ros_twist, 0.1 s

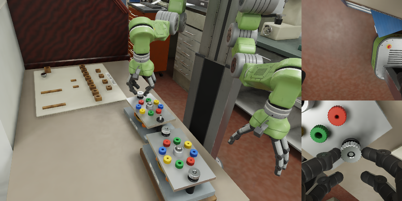R 444 6 97, -15 -12 -98, 63 -78 0, 25, tips 18 -20 147, 18 21 147, -18 20 146, -18 -20 146. L 358 468 72, 0 0 -100, 0 -100 0, 126, tips 18 74 147, 18 -74 147, -18 -74 147, -18 74 147. Base. Camera 914 590 520, -57 -63 -53, -77 64 7

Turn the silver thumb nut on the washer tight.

right_twist: {linear: {x: -0.011, y: 0.036, z: 0.003}, angular: {x: 0.00, y: 0.00, z: -2.11}}
right_gripper: {position: 0.009}
right_thumb: {thumb_x: 0.000, thumb_y: 0.053, thumb_z: -0.019}
right_index: {index_x: 0.000, index_y: -0.070, index_z: -0.025}
right_middle: {middle_x: 0.000, middle_y: -0.068, middle_z: -0.025}
right_ring: {ring_x: 0.000, ring_y: 0.068, ring_z: -0.025}
left_twist: {linear: {x: 0.000, y: 0.000, z: 0.000}, angular: {x: 0.00, y: 0.00, z: 0.00}}
left_gripper: {position: 0.126}
left_thumb: {thumb_x: 0.000, thumb_y: 0.000, thumb_z: 0.000}
left_index: {index_x: 0.000, index_y: 0.000, index_z: 0.000}
left_middle: {middle_x: 0.000, middle_y: 0.000, middle_z: 0.000}
left_ring: {ring_x: 0.000, ring_y: 0.000, ring_z: 0.000}
cmd_vel: {linear: {x: 0.000, y: 0.000}, angular: {z: 0.00}}
